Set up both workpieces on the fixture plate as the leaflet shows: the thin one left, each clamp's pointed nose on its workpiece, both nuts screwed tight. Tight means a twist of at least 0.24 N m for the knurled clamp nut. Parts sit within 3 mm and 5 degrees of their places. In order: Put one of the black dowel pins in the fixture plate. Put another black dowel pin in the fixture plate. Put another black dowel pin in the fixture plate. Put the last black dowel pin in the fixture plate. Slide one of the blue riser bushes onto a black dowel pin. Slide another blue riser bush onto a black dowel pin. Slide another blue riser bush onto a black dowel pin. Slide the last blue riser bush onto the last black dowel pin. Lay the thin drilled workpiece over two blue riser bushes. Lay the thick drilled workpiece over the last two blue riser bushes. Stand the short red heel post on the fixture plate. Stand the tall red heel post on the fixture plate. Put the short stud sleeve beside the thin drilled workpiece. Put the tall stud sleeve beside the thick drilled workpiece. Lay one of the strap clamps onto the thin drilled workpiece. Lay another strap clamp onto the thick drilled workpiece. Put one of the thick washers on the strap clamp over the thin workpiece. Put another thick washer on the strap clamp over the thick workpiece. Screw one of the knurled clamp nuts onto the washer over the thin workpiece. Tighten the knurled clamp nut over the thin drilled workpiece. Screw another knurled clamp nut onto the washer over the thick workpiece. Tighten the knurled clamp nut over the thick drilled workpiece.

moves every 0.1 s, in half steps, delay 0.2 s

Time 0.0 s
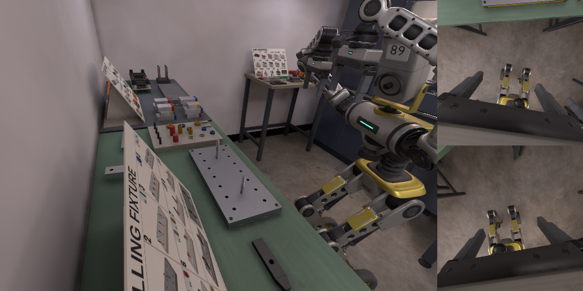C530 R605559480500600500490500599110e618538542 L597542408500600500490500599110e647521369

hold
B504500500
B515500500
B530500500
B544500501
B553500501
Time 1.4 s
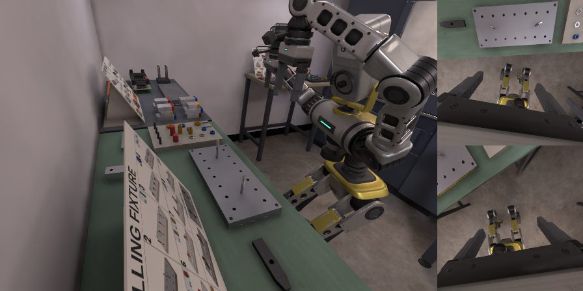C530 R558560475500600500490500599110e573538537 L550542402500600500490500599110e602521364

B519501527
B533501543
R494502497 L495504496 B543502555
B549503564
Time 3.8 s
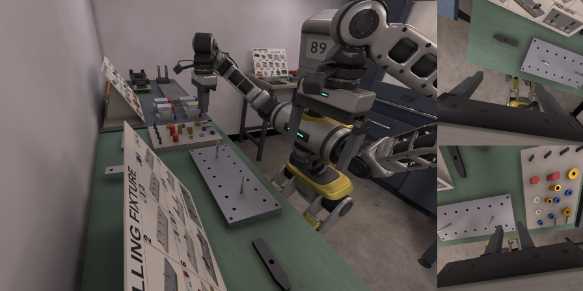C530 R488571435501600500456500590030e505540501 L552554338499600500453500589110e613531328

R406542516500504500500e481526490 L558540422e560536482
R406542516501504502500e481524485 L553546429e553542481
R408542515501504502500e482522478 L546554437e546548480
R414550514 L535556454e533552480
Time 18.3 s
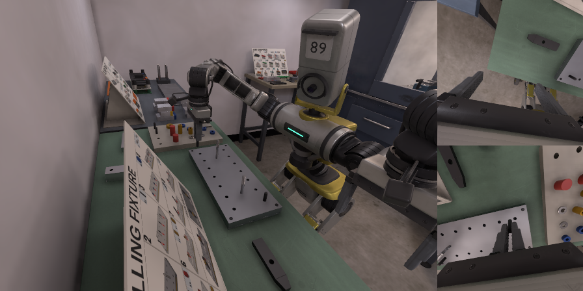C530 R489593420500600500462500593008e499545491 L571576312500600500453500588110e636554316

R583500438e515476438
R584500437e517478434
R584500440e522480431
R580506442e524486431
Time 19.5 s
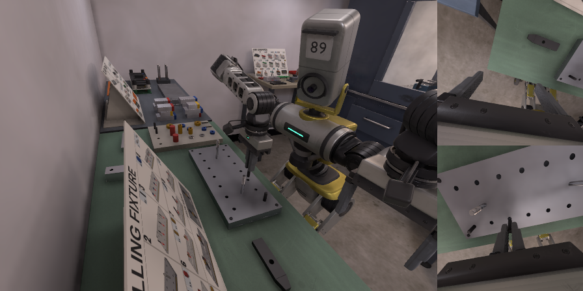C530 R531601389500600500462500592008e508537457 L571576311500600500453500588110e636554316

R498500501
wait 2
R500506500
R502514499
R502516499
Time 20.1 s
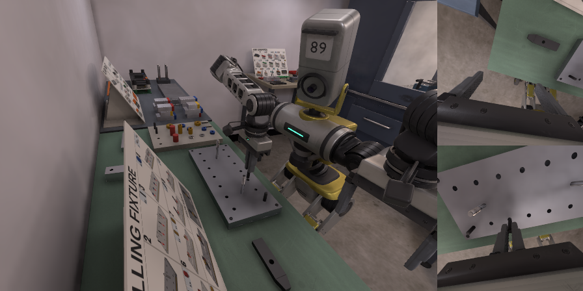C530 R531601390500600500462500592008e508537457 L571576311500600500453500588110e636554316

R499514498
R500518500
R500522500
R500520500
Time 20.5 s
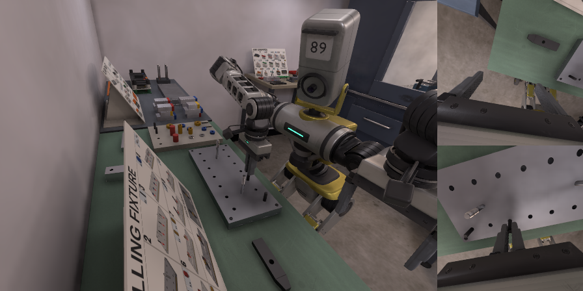C530 R531604389500600500462500592008e507538457 L571576311500600500453500588110e636554316

R500514500
hold
hold
R500502500500500500515
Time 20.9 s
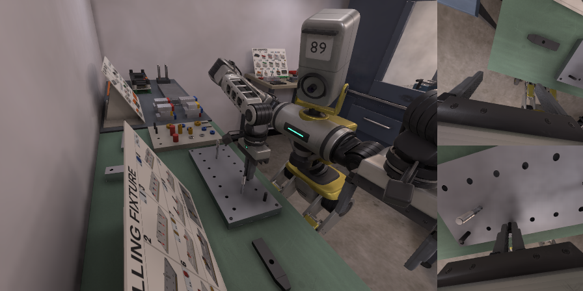C530 R531608389500600500462500592008e506540456 L571576311500600500453500588110e636554316

R500502500500500500510
hold
hold
R500486500
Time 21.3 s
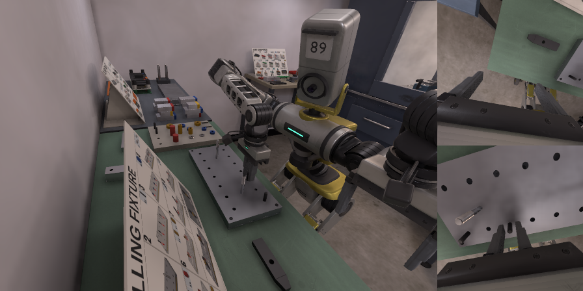C530 R531609389500600500462500592018e506540456 L571576311500600500453500588110e636554316

R500462500
R492436506
R480418517e511472533
R459422533500502500500
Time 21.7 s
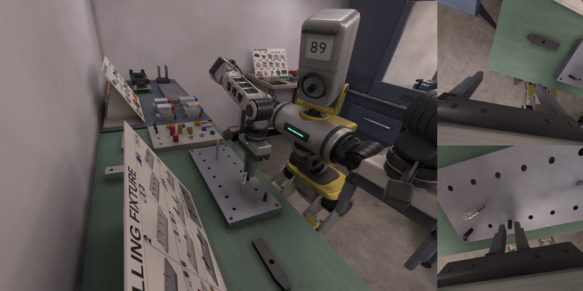C530 R531603390500600500462500592018e507539456 L571576311500600500453500588110e636554316

R439442548
R427466559502504499512
R421484565e481510571
R419494565501504502500e484514572
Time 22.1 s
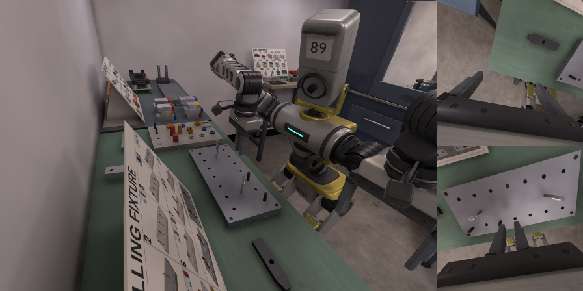C530 R521588398500600499463501593018e507535467 L571576311500600500453500588110e636554316

R419498565501506502500e485520569
R418500568e486522564
R418500566500504500500e490522562
R419500565500506500500e493524556
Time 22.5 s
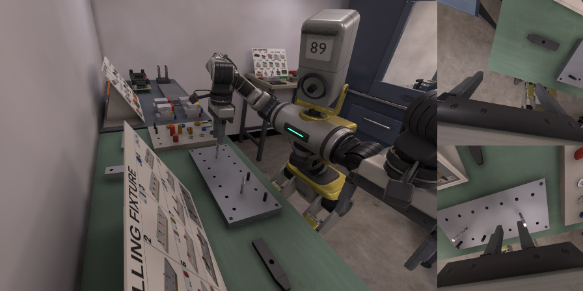C530 R503587412500600500467500594030e502539482 L571576311500600500453500588110e636554316

R419502565e497524549
R419500565501504502500e498522544
R420500567501506502500e498520539
R420500567e499518532
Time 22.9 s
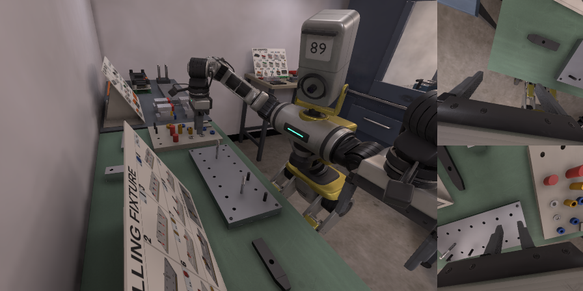C530 R485587427500600500469500595030e501544495 L571577311500600500453500588110e636554316

R418500566502504499500
R419498565500504500500
R419500565501504502500
R419500565501506502500
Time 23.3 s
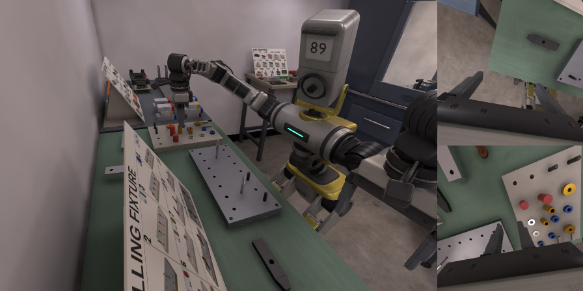C530 R467587442501600500473500596030e500548503 L571576311500600500453500588110e636554316

R419500565
R421508565501504502500e494506492
R425522560501504502500e489508488
R440536545
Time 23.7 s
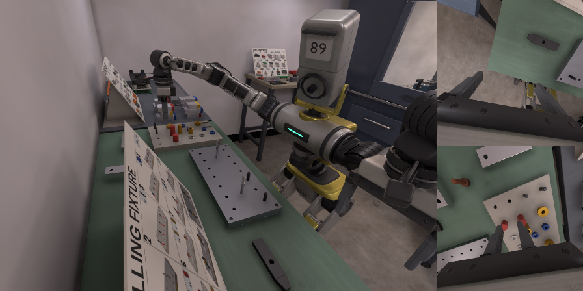C530 R449587456500600500476500597030e499552504 L571576311500600500453500588110e636554316

R461548530501502502500
R480544513
R493532504
R498518501
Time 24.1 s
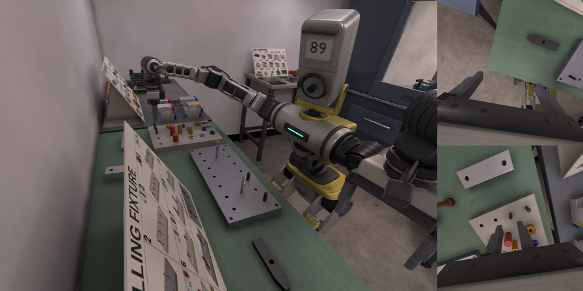C530 R438595465500600500478500598030e497555503 L571576312500600500453500588110e636554316

R500506500
hold
hold
hold
R500516500
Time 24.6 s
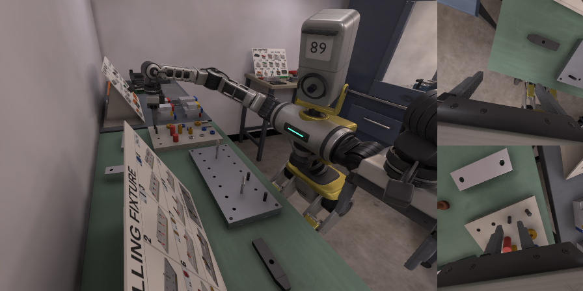C530 R437599466500600500478500598030e497557504 L571576311500600500453500588110e636554316

R500530500499500498488
R500538500
R501536497
R500528500
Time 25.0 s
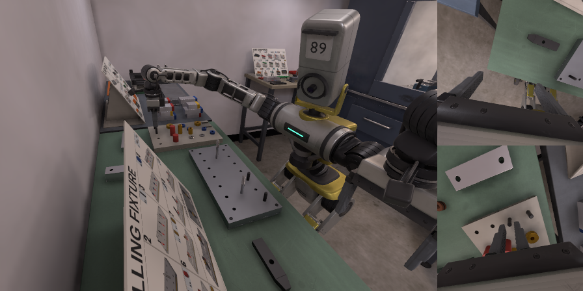C530 R437603466500600500478500598018e497559505 L571576312500600500453500588110e636554316

R500516500
R500508500
R500506500
hold
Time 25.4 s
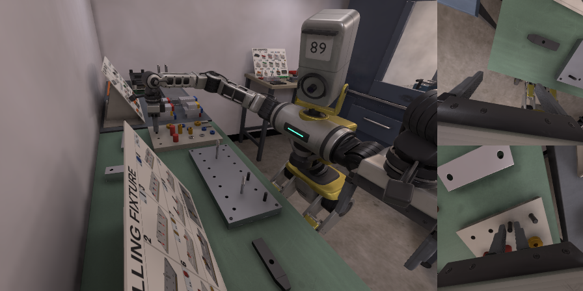C530 R437608465500600500478500598018e496561506 L571576312500600500453500588110e636554316

hold
R500500500500500500482
hold
hold
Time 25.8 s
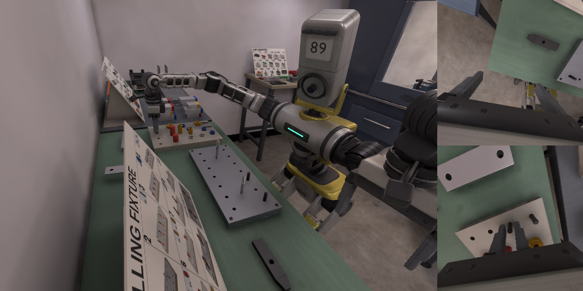C530 R437609465500600500478500598018e496562506 L571576311500600500453500588110e636554316

hold
R500498500
R500484500
R500464500
R504438498
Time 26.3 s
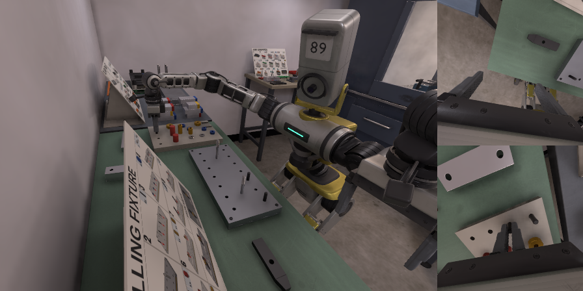C530 R437608465501600500478500598009e496562506 L571576312500600500453500588110e636554316

R507420496
R520410487e508458480
R535412477e513456486
R554428465e515464499
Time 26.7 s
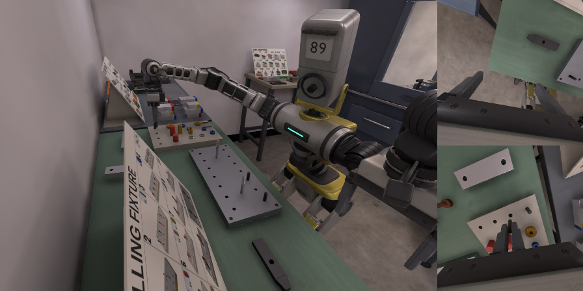C530 R439594465500600500478501598009e497557504 L571576312500600500453500588110e636554316

R569450454e516474509
R579472449
R586488445
R589496446
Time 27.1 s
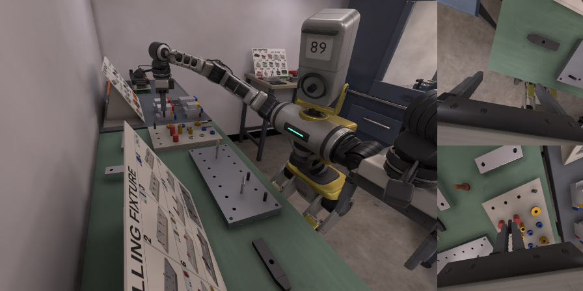C530 R451580456500600500478500598009e500549503 L571576311500600500453500588110e636554316

R586500445
R585502443e508484494
R587500442e510478488
R588500444
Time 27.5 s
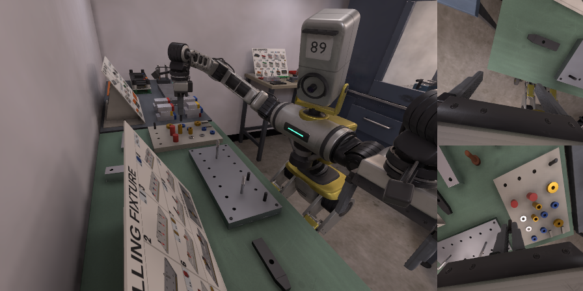C530 R471579444500600500478500598009e502547505 L571576312500600500453500588110e636554316

R588500444
R588502444
R587500442e508472464
R587500442e511468458
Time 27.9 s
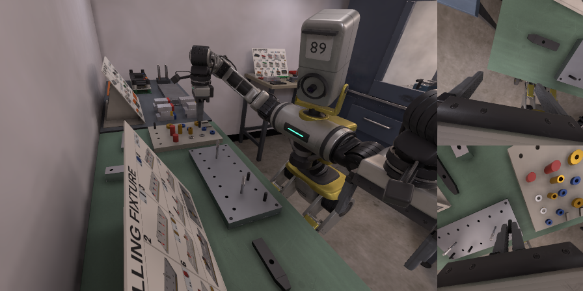C530 R490579432500600500478500598009e503542502 L571576312500600500453500588110e636554316

R588502444e511470453
R585514446
R576532451
R559558462
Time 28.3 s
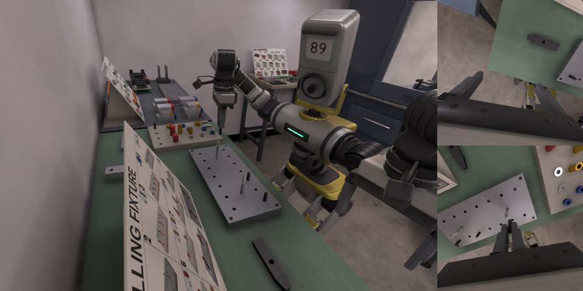C530 R509580420500600500478500598009e506536493 L571576311500600500453500588110e636554316

R539574475e493506470
R520574487
R508562494
R503542496
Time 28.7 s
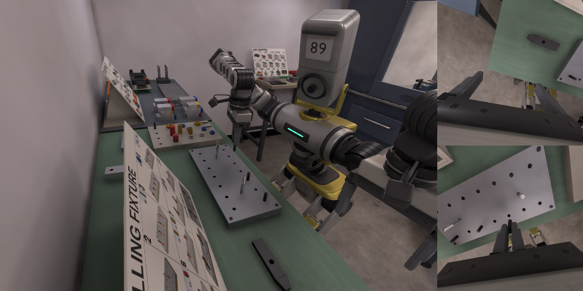C530 R521593413500600500478500598009e505535484 L571576311500600500453500588110e636554316

R502524499
R500512500
hold
R500502500
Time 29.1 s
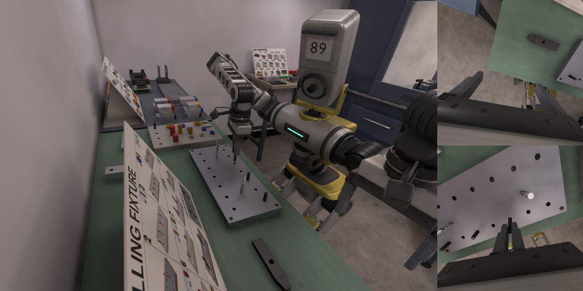C530 R522601412500600500478500598009e503538482 L571576311500600500453500588110e636554316

R500500500
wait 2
R500506500
R500512500
R500514500
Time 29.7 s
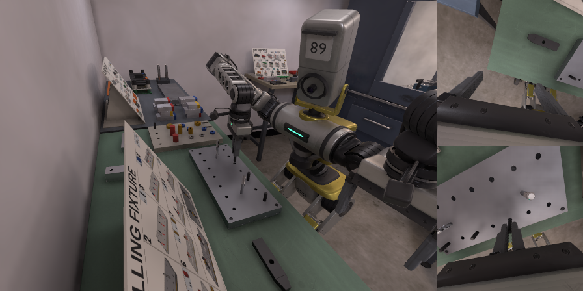C530 R522601412500600500478500598009e503538482 L571576311500600500453500588110e636554316

R500514500
R501518502
R501524502
R500520500e500500496
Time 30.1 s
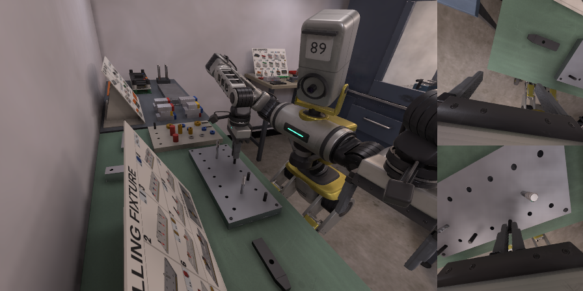C530 R522605412500600500478500598009e502539481 L571576311500600500453500588110e636554316

R500512500
R500506500
hold
hold
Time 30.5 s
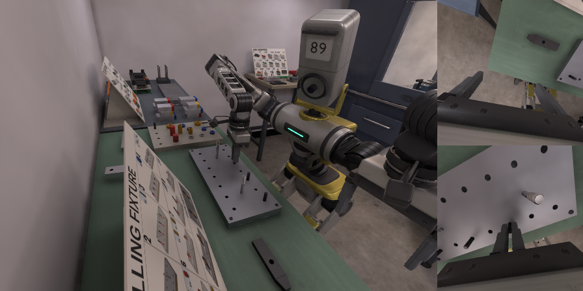C530 R522608412500600500478500598009e502539481 L571576311500600500453500588110e636554316

R500500500500500500515
R500500500500500500509
hold
hold
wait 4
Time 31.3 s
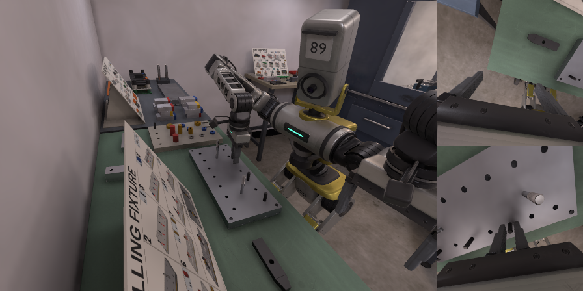C530 R522608412500600500478500598018e502540481 L571576311500600500453500588110e636554316

R500486500
R500462500
R490438507
R477420517
R458422531e514488543
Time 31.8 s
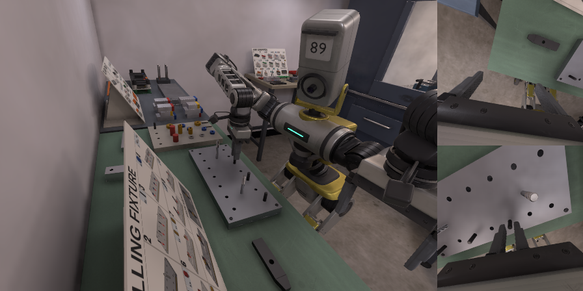C530 R521603413500600500478500598018e502539481 L571576311500600500453500588110e636554316

R438442544
R424466556501500502512
R417484562
R416496563e497528554
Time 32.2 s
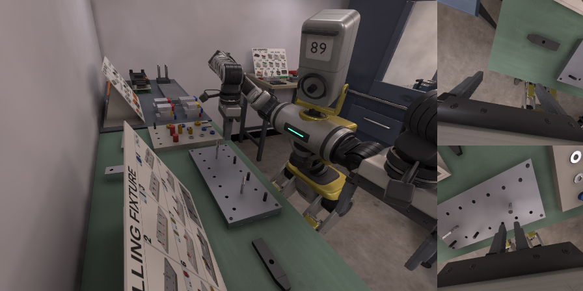C530 R511588420500600499478501598018e504537491 L571576311500600500453500588110e636554316

R415500561e498526548
R415500561e498526544
R416500563e499526537
R416502563e501526531
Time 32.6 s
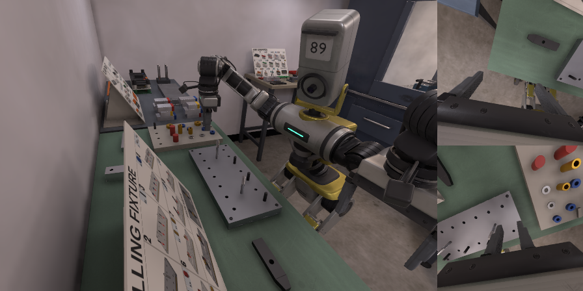C530 R492587434500600500478500598030e503543503 L571576311500600500453500588110e636554316

R416502563e500522525
R416500563e498518517
R415500561e498512510
R413500562
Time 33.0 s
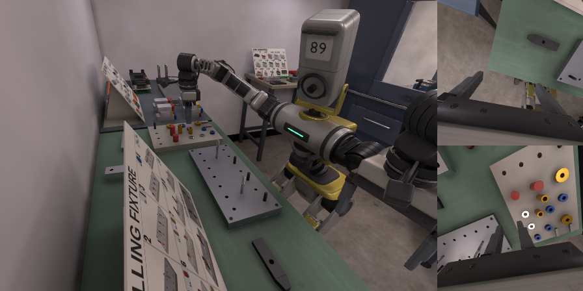C530 R473587448500600500478500598030e503549511 L571576311500600500453500588110e636554316

R415500561
R415500561
R415500561
R418508559
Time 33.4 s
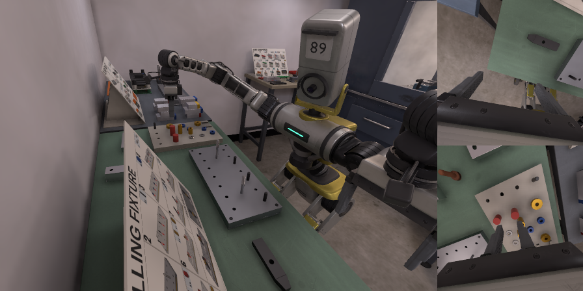C530 R454587462500600500478501598030e502552512 L571576312500600500453500588110e636554316

R423522555501502502500
R437536543
R458546527
R477544512
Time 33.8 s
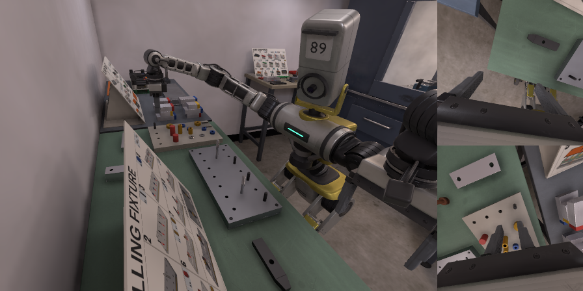C530 R437590475501600499479501598030e499555507 L571576312500600500453500588110e636554316

R491532505
R498518501
R500508500
hold
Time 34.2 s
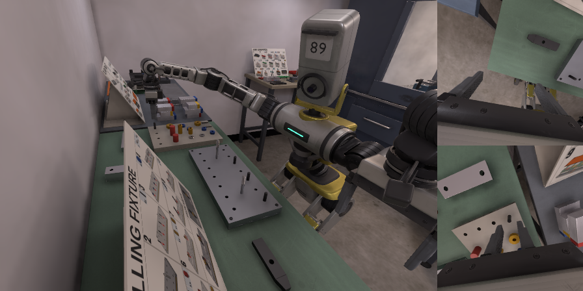C530 R433598477500600500479500598030e497558506 L571576311500600500453500588110e636554316

hold
R499514498
R499530498500500500488
R500538500
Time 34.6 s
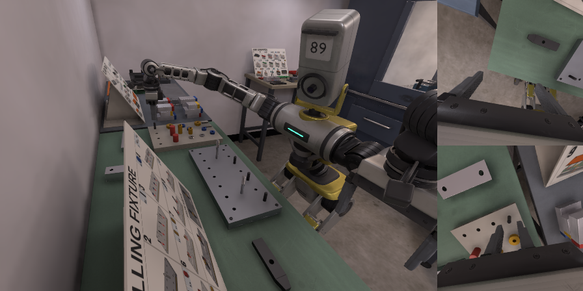C530 R433599477499600500479500598030e497559507 L571576311500600500453500588110e636554316

R500536500e499506507
R500528500
R502516499
R500510500
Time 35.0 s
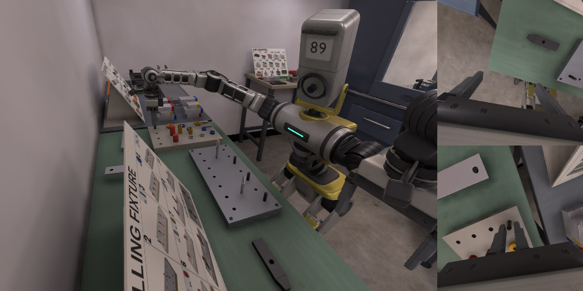C530 R433607477500600500479500598018e497561508 L571576312500600500453500588110e636554316

hold
hold
R500500500500500500482
hold
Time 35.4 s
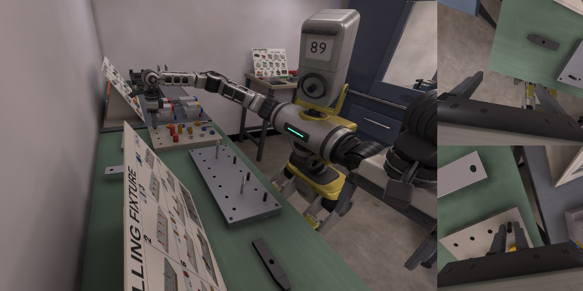C530 R433609477500600500479500598018e497562509 L571576311500600500453500588110e636554316

hold
hold
R500498500
R500482500
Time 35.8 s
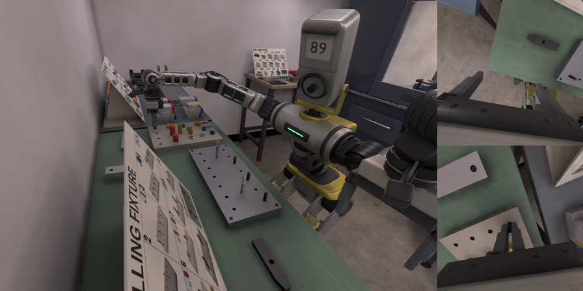C530 R433609477500600500479500598009e497562509 L571576311500600500453500588110e636554316

R502460499
R509436495
R521422489
R549432474
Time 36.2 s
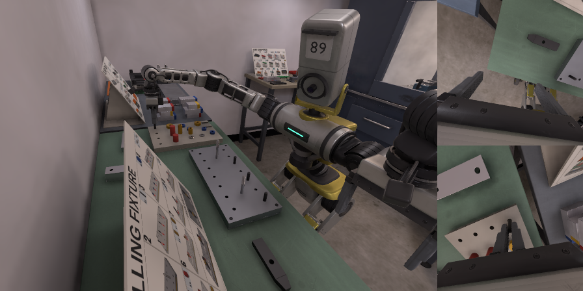C530 R433603477500600500479500598009e497560508 L571576311500600500453500588110e636554316

R578456459
R592478451
R597492448e521492532
R599500447e518492525
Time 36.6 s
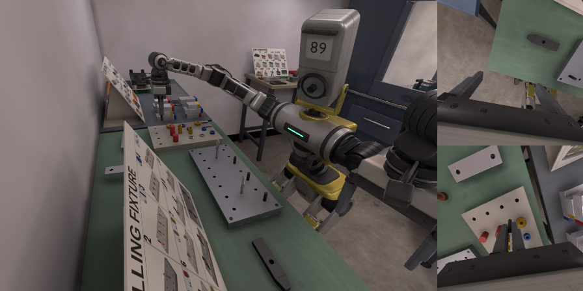C530 R446590470499600500479500598009e501555511 L571576312500600500453500588110e636554316

R600502449e514492518
R599502447
R599502447
R599500447
